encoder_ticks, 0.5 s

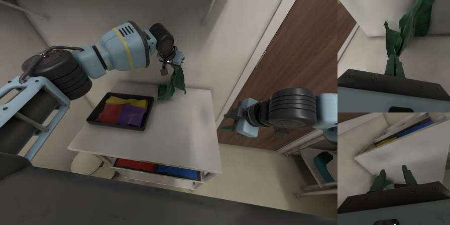R joints 133 54 -114 130 70 -57 4, 466 -176 154, 42 25 -87, -90 24 -36, 45. L joints 117 15 -88 62 73 -59 30, 736 55 222, 58 -23 -78, 37 93 0, 2. Torso joints 432. Base. Head 8 50. Camera 177 11 518, 64 9 -76, 15 -99 0
3556,2665,757,3531,2845,1400,2093,45,3377,2216,1046,2753,2877,1371,2393,2,432,0,0,2048,2143,2613

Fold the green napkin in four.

3555,2665,756,3531,2844,1401,2093,45,3431,2262,1041,2908,2907,1316,2372,1,432,0,0,2048,2143,2613
